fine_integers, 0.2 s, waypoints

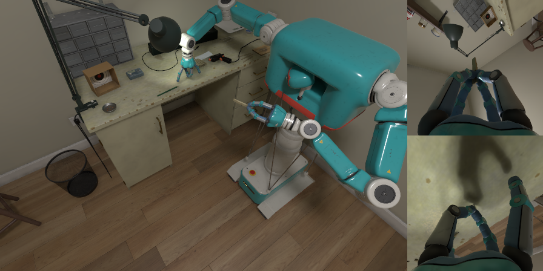R 326 -581 774, -1 -1 -100, 0 100 -1, 0, tips 0 -8 122, 76 0 122, 0 -1 118, -75 0 122. L 401 -14 994, 48 -87 7, -4 -10 -99, 3, tips 0 8 123, 6 0 123, 0 -9 123, -5 0 123. Camera 881 372 1540, -37 -52 -77, -82 57 1
32650,-58129,77366,51,-31360,86,0,0,-775,12174,7552,0,12183,0,-88,11843,-7512,0,12221,40067,-1442,99409,-5619,18725,-20476,345,0,824,12274,558,0,12253,0,-862,12281,-513,0,12311

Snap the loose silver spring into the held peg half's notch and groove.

32562,-58105,77041,47,-31363,71,0,0,225,11574,7521,0,12197,0,-1087,11243,-7503,0,12228,40081,-1437,99403,-5622,18726,-20477,0,200,-1507,10516,-2439,-100,9658,300,2840,8779,2982,-100,8904
